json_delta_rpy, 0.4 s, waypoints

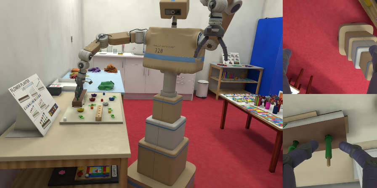R 434 -539 96, 9 -18 -98, 90 43 0, 34, tips 0 -27 146, 0 23 146. L 416 380 475, 0 0 -100, 0 -100 0, 126, tips 0 75 146, 0 -74 147. Base. Camera 1491 641 562, -83 -49 -27, -53 85 5

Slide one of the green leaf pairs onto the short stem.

{"right": {"position": {"x": 1.6, "y": 53.0, "z": 43.5}, "rotation": {"roll": 1.5, "pitch": 0.8, "yaw": 17.8}, "grip": 0.34, "thumb": {"thumb_x": 0.0, "thumb_y": -3.3, "thumb_z": -0.1}, "index": {"index_x": 0.0, "index_y": 7.0, "index_z": -0.2}}, "left": {"position": {"x": -0.1, "y": -0.2, "z": 0.1}, "rotation": {"roll": -0.1, "pitch": 0.0, "yaw": 0.0}}}
